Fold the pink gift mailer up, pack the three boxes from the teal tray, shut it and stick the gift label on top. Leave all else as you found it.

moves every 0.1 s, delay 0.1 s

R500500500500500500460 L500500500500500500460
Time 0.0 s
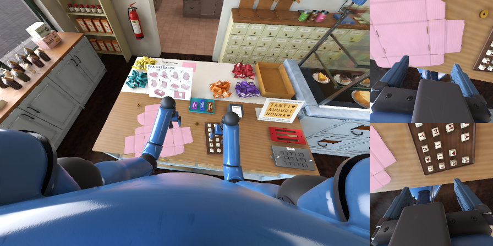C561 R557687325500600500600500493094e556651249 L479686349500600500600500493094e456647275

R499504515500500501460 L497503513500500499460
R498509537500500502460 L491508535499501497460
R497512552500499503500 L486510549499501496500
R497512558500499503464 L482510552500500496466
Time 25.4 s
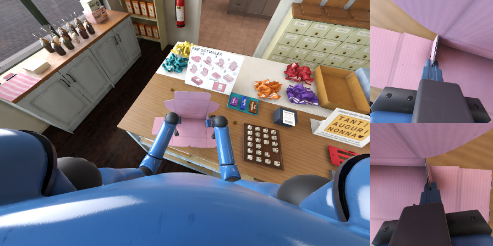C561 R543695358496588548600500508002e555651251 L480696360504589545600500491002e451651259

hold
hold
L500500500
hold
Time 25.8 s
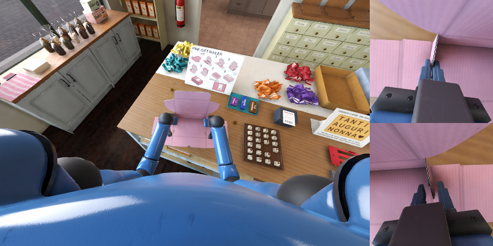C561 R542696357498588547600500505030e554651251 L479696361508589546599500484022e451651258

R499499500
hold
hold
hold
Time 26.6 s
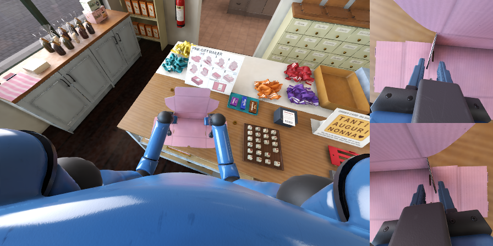C561 R543686355497588547600500505030e555651248 L479686359508588547599500484030e450651255

R508498458493502502500 L487497460492499499500
R511507455487502503500 L484507457486498499500
R514514456481502504500 L481514458481497499500
R515517457477503505500 L480517459477496498500
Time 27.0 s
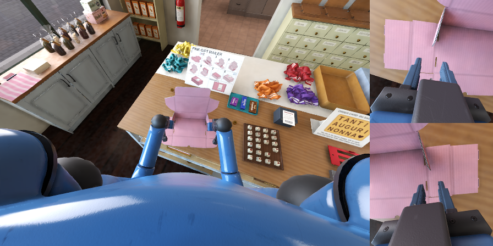C561 R547686337496594534600504502037e556651240 L473686341508594533599496486045e448651247

R515517456476504505500 L480518458475496498500
R514515458477504504500 L481516460477497498500
R509509473485502502500 L488509475486498499500
L496503491494499500500
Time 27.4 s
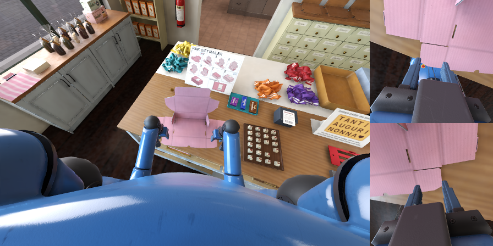C561 R553692319490599503599510495045e556651239 L464693324511599502599490494045e448651245

hold
L500500500
L500500500500500500500
hold
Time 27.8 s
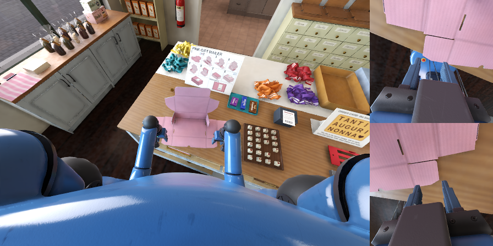C561 R553693318490599501599510494045e556651240 L464693323510599499599490494045e448651246

R501507499 L499507500
R502520498500501499500 L497520501500501501500
R501526498 L497526502500501502500
R500523499500500499500 L499523501
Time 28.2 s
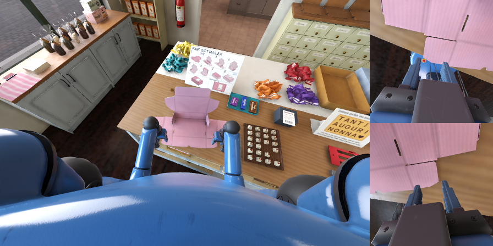C561 R554700318491600501599509493045e556651238 L463700324509600499599491493045e448651246

R498517500500500499500 L502517500
R497511500 L503511500
R497506500 L503506500
R497502500 L503502500
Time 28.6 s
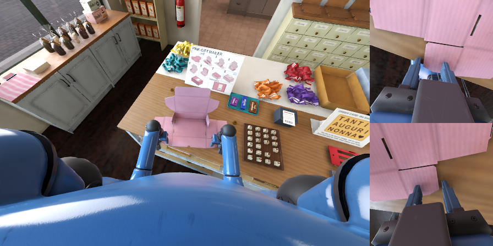C561 R553705318492600500599508494045e556651238 L464705324508600499599492493045e448651245

R496501500 L505502499
R495501501 L506502499
R495501501 L506502499
L505502500
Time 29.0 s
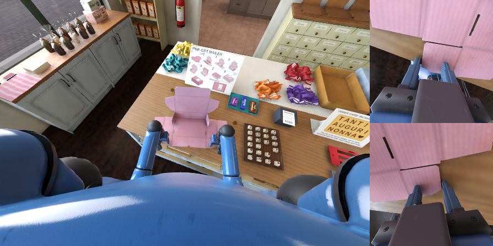C561 R551705318492600500599508493046e556651238 L465705324507600500600493493046e448651246

R498499501500500502500 L504500500500500497500
R498496501500500504500 L504497500500500495500
R498492500501500506500 L504492500500501493500
R497488500501500508500 L504488500500501492500
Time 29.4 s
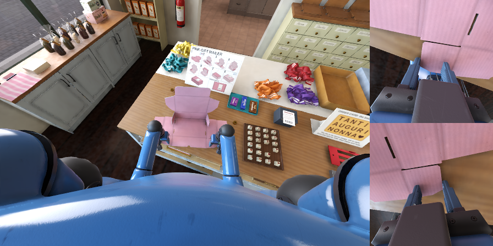C561 R551704318490599501599510493047e556651238 L466705324510599499599490494047e448651245

R496485500501500510500 L504486499499500490500
R495483500501499512500 L505484499499500488500
R493483501501499514500 L507482500499500486500
R490483501501500515500 L510482500499500485500
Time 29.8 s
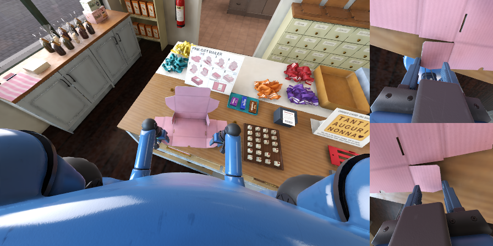C561 R550698318476597502597525494047e555651239 L467698324525597499597475494047e448651245

R489483501501500515500 L511483499499501485500
R489485501500500514500 L511485499499501486500
R490488501501500513500 L510487499499500487500
R492491500501500511500 L508491499499500489500
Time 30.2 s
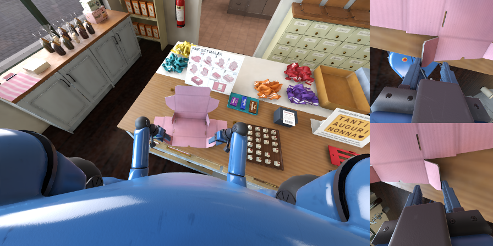C561 R545690319453588503588547494045e555651239 L472691323547588497588453494045e448651246

R498492499500500509500 L502493500499500491500
R507491499500500508500 L493491500499500492500
R515497499501500507500 L485497501499500493500
R520509499501500506500 L481509501500500494500
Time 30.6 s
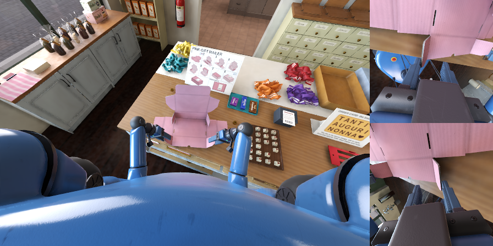C561 R547687318444583504582556494045e556651241 L470688323556583496582444495045e448651248

R519519499 L481519501500500496500
R516526499500500501500 L484526501
R509525499 L491525501
R502520500 L498520500
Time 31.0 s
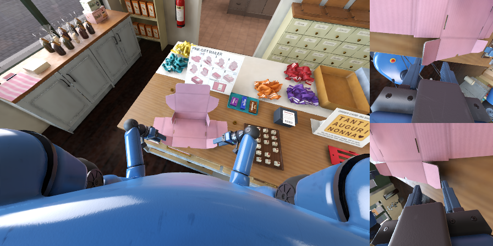C561 R554696318440580504579561494045e556651243 L463697324561579496579439495045e448651249

R496512500500500501500 L504512499500500499500
R491504500500500505500 L509504499500500495500
R490498501501500509500 L511498499499500492500
R489494501501500511500 L512496499499500489500
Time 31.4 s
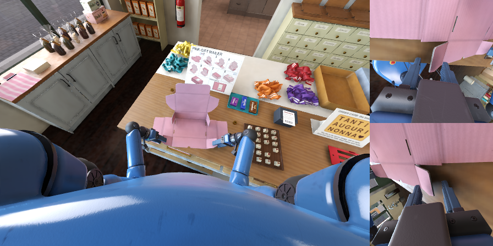C561 R551700318434575505575566495045e557651243 L466701324566575495575434495045e448651250

R490492502505504506500 L511493501504496492500
R491492504513512499500 L510491502513487499500
R491491503519518493500 L509490501520482505500
R494491501521519489500 L506491501523481508500
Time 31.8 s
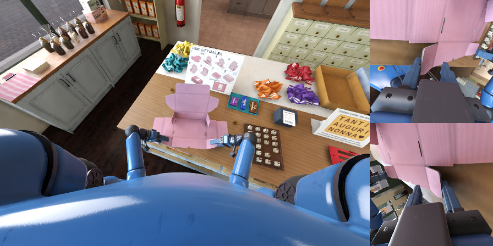C561 R548698319434572522573569495045e551650230 L469698323568572513573431496045e451650235

R497493500516514491460 L503493501518486507460
R499497501508507496460 L501496501509493503460
R500500503502502499460 L500500503502498500460
L500501503
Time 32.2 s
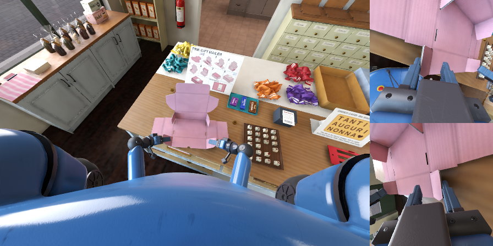C561 R547695320447571546579562495038e547648221 L471695325559571539579438494045e454648225

R500500501500500500469
L500499499500500500470
L500499498
hold
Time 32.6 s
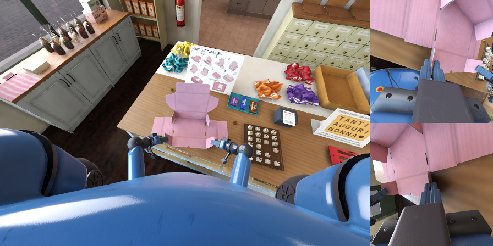C561 R547695320447571546579562495002e547648220 L471696325559571538578438495003e454648225

hold
hold
hold
hold
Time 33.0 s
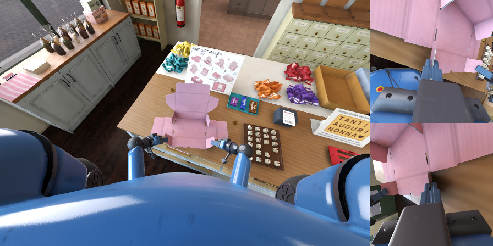C561 R546695320447571546578562495002e547648220 L471696325559571538578438494002e454648225

hold
L500499501
hold
hold
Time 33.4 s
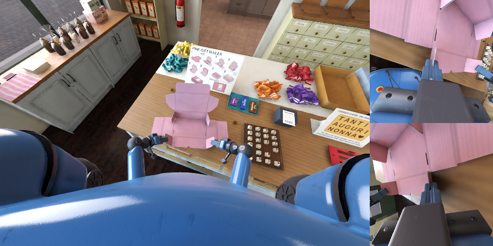C561 R546695320447571546578562495002e547648220 L471695325559571538578438494002e453648225

L500500500
R500500500499500500500
R501499502495500501500 L500498502495499500500
R501497504490500503500 L500497504490499499500
R502496506485501505500 L499496507484499497500
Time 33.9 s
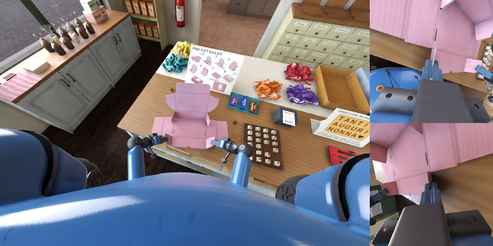C561 R547695321446573542577563491002e548649224 L471695326559573535578438498002e452649229

R502496508480501507500 L498495509478499496500
R503496510476503508500 L498495511475497495500
R504496512474505509500 L498496512473494494500
R504498513475510508500 L497497513474489496500
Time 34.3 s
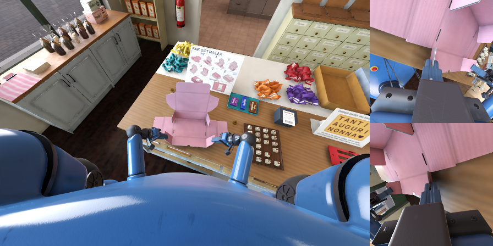C561 R548693324438576520569565469002e556651241 L470693330564576511573435521002e448651247

R505499513477516505500 L497499514477484499500
R506501513479521500500 L496501514479478502500
R507503511480525496500 L495503512480474505500
R507505508479528495500 L494506509480472507500
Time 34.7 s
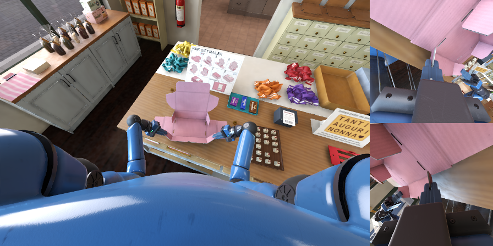C561 R551693330437577510550550429003e559651250 L468693336564577501559450563003e446651257

R506507505477530497500 L494507506477470507500
R505507502474532499500 L495507502473467506500
R503506499471534500500 L497507498471466505500
R500503496469535500500 L499504495470466504500
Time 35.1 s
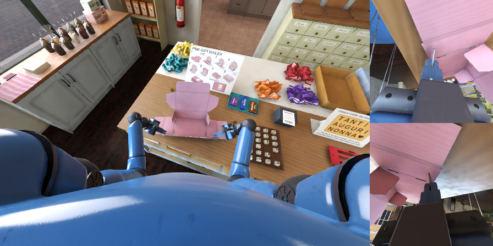C561 R553695332441581507516520403003e560650253 L465695338559581499528480594003e446650260

R497501494468535501500 L502501494468465503500
R494498495469536503500 L505498495468464502500
R492495498470536504500 L508496496470464500500
R491492502473535506500 L510494500473465497500
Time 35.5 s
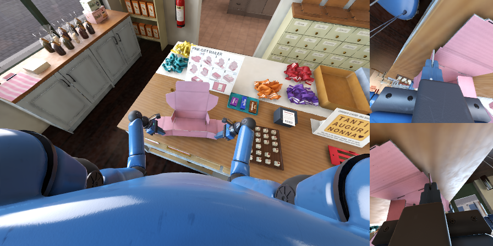C561 R553694330441581500457469415003e560650254 L466694336558581492469531590003e446650262

R490492506477534507500 L510493505476466496500
R491494510481532507500 L510494509480468496500
R493496514484530507500 L509496513484470496500
R495498515487526506500 L507499514487474497500
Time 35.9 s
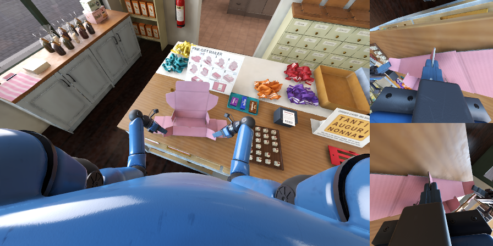C561 R550692333437577504431447451003e561650255 L469692338564577496438554557002e446650263

R496500515490522504500 L505501514490479497500
R498502512493516503500 L504502511492484497500
R499502508495511503500 L502502507494490499500
R499501504497506502500 L502501503497494499500
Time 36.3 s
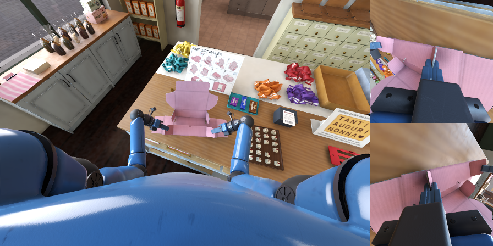C561 R548692339436576510424439478004e561650257 L471693344565576501428562532004e446650265

hold
hold
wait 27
R499501499500501501500 L501500500500499499500
R500499494504496501500 L500499495504504499500
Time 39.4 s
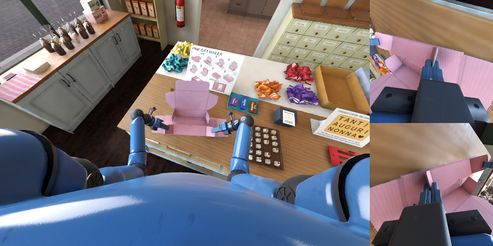C561 R548692339436576510424438480004e561650257 L471693344565576502427562530004e446650264

R501498488508489500500 L498498489508511499500
R503499483512478498500 L494499483513522500500
R505502479517467494500 L491502480518534503500
R508506483523459492500 L490506485523541505500
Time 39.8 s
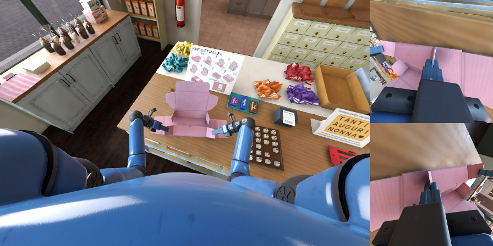C561 R549692334435575507431445453003e560650254 L470692339566575499438555556003e446650261

R509509490527457492500 L490509491528544505500
R508508497529459493500 L492508497530542503500
R505506501529463494500 L495506502529537502500
R502503503524470495500 L498503503525529502500
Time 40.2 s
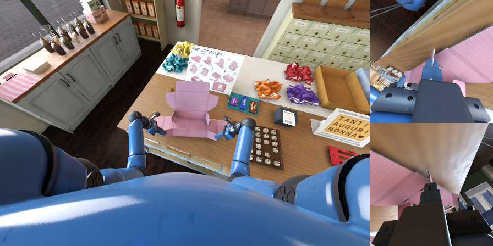C561 R553695330440580502472481406003e560650253 L466695336560580494485519597003e446650261

R501501503518478494500 L500502503518522503500
R501501506510481485500 L500502505511519514500
R502502509504482473500 L500502509508518526500
R501500513505479466500 L501500513509522533500
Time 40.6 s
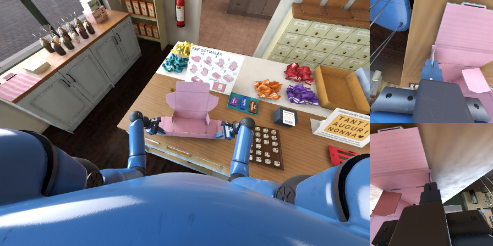C561 R554696333459591500509504400003e559650255 L465696339541591495522496597003e447650263

R499498516507474464500 L503499516512526535500
R496497519511470465500 L506498518517529534500
R493497521514467468500 L510497519518533529500
R487497521514462477500 L516498518517539521500
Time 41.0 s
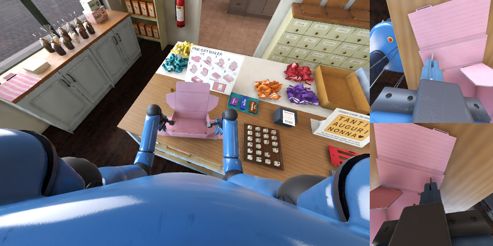C561 R554695339502600506549504413003e555650257 L466695345499600506559496580003e452650264

R481498520512458485500 L521499517514542513500
R477500516507457492500 L524501513508543507500
R475501512503458496500 L526502509503543504500
R474502509501457498500 L527503504501543503500
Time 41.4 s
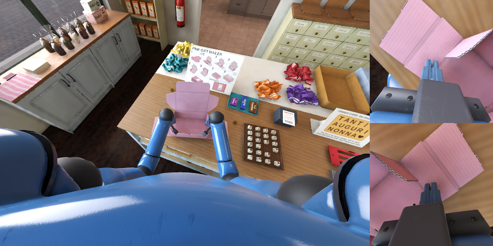C561 R546693347509596525592501460003e553650255 L474693352494596526596498527003e453650262

R474502505501457498500 L527503500501543502500
R474502500501456499500 L526503496501544501500
R474502496501456499500 L525503491501544501500
R476503491501456499500 L523503487500544501500
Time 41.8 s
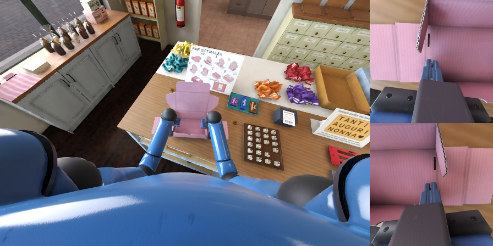C561 R535693348495596526597498525002e553650255 L486693351509596526593501462002e453650262

R478503487500455500500 L520504484500544501500
R481503483500455500500 L516504481500544501500
R486502482500458500500 L512503480500542500500
R493502487500473501500 L506503486500527500500
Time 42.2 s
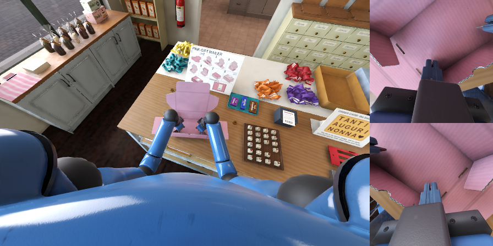C561 R525694342482597519562496579003e553650254 L495694344520597516551504414003e453650261

hold
hold
R504501500499499500500
hold
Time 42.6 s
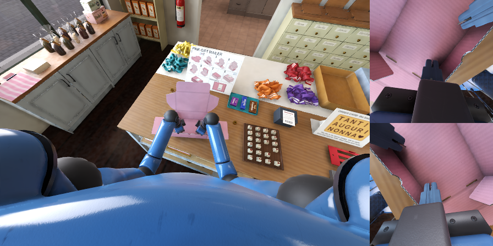C561 R523694340479597516549496587003e553650254 L496694342522597513537504407003e453650261

hold
hold
R504501501500502500500 L496502501500498500500
R509500508500516501500 L492501508500484499500
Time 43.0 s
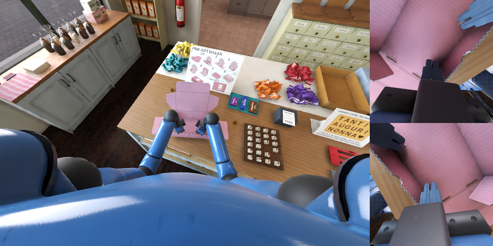C561 R524694340480597516550496586003e553650254 L496694342522597513538504408003e453650261

R515500514499531501500 L487501516500469499500
R520500515499537501500 L483501518500463499500
R522500514500538501500 L481501517500461498500
R523500511500539501500 L479501514500461498500
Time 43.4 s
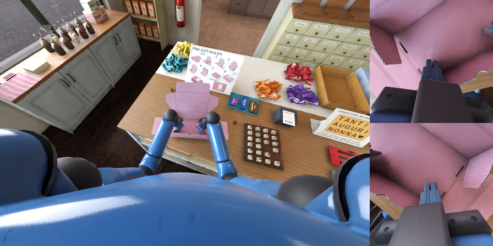C561 R531694346489596524587498549003e553650255 L490694349515596522580502440003e453650262

R523500508501539502500 L478501511500461499500
R524500504501539502500 L477501507501461499500
R522500502501537501528 L478501504501464499528
R514500501500523501500 L486501502500477499500
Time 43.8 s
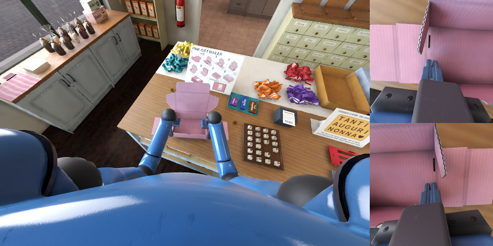C561 R541694348502596527600500493002e553650255 L480694352502596527600500493002e453650262

hold
hold
hold
hold
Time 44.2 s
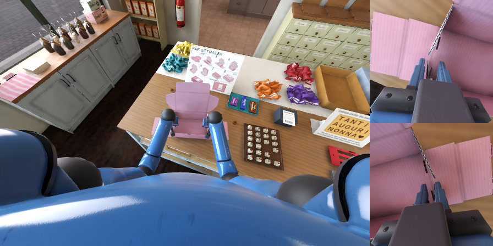C561 R542694348503596527599501487030e553650255 L479694352500596527600500500030e453650262

hold
hold
hold
R505480500499500501494 L496480502499500499494
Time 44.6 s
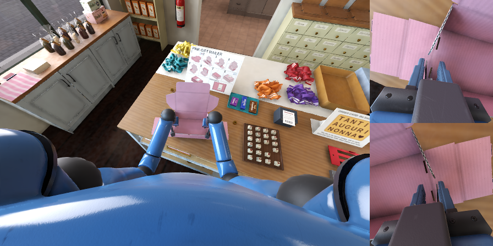C561 R542694348503596527599501487030e553650255 L479694352500596527600500500030e453650262

R513463501498499503500 L489463503497501498500
R528474503494497507500 L474474507493503494500
R542493504490496510500 L461493511489505491500
R548502506489495511500 L455502514488505490500
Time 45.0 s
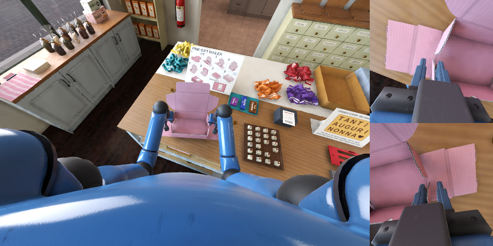C561 R553684350493598519599509490024e556649262 L469684356510598517599491496024e451649270

R545504506490495511500 L458504513488505490500
R528502503494497507500 L474502507493503494500
hold
L499499498500500501500
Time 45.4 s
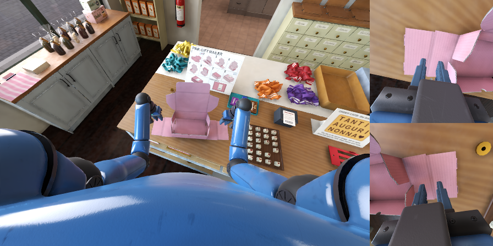C561 R566685351481598508598519493024e562646269 L457685358520598506598480493024e447646277

R499499498
hold
hold
R500501501 L500501502
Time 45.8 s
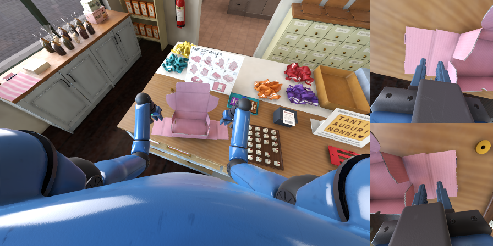C561 R566685351482598509598519493024e561646269 L457685359519598506598481493024e447646277

R500501501 L500501501
hold
hold
hold
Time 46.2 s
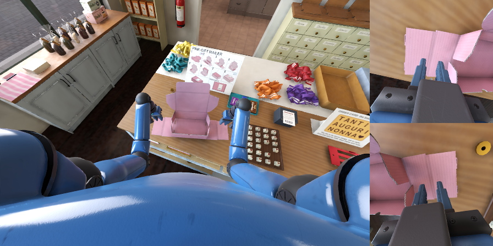C561 R566685351482598509598519493024e561646270 L457685359519598506598481493024e447646278

hold
R511515498497500497520 L489515499498500503520
R522529496495500494500 L477529498496500506500
R525532496495499493500 L474531498496500507500
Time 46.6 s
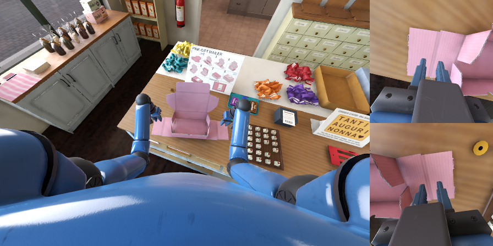C561 R571692350486599505599514493024e562646270 L452692358515599503599485493024e447646278

R522529496496499494500 L477528498497501507500
R513525497498500496500 L486524498498501505500
R505521499499500497500 L496520499
R500515499 L501514500
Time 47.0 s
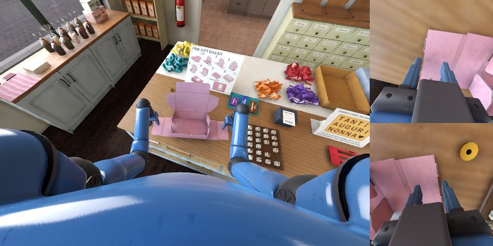C561 R577703349492600500599508493044e563646271 L445703358508600499599492493044e446646278

R497509500 L503509500
R496504500 L503504500
R496502500 L504502499
R494502500 L505502499
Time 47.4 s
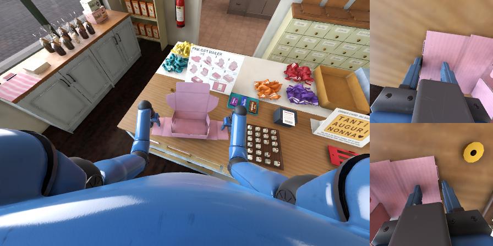C561 R576705350494600500600506493045e562646271 L446705358507600500599493493045e447646279

R493502500 L506501499
R494502500 L505501499
L503501500
R496499500500500502500 L503498500
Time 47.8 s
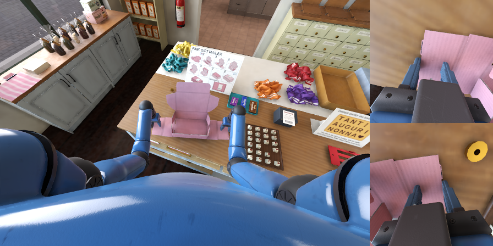C561 R575705349494600500600506493046e562646271 L447705358507600499600493493046e447646278

R496496500 L503495500
R497491500 L503491500
R496488500 L503488499
R495486500 L505486499
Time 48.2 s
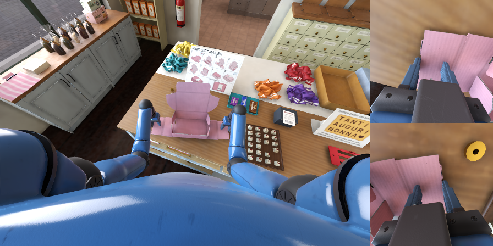C561 R575702349494600500600506493046e562646271 L448702358507600499600493493046e447646278

R493484500 L507484499
R490483501 L510483499
R488483501 L512484499
R486484501 L513485499
